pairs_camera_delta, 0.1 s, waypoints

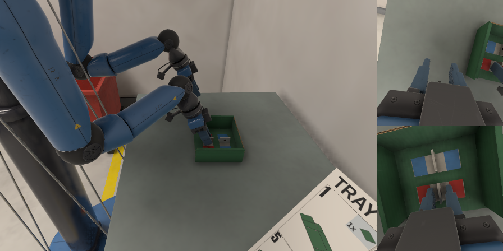R 67 46 795, 41 72 56, 2 61 -79, 24. L 28 -139 896, 44 69 58, 10 61 -79, 40. Base. Camera 544, 3 -79 -61

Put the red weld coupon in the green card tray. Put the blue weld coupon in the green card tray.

R: position x=+0 y=-16 z=-12 | L: position x=+0 y=+0 z=+0 rotation rx=+0.2 ry=+0.3 rz=+0.2 | base forward=+0 left=+0 turn_left=+0.0
